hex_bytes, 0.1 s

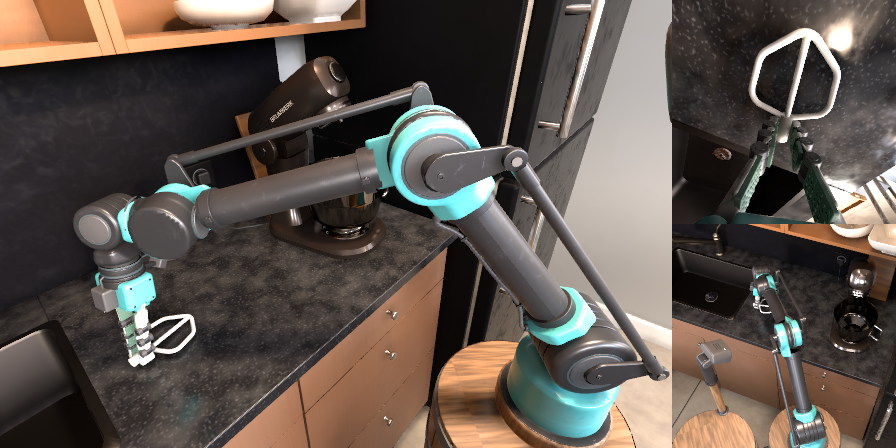R -386 514 445, -8 99 -15, 89 0 -46, 16. Camera 541, -3 51 86, 100 5 0

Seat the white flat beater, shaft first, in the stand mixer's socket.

84A8477118127BE870FFF
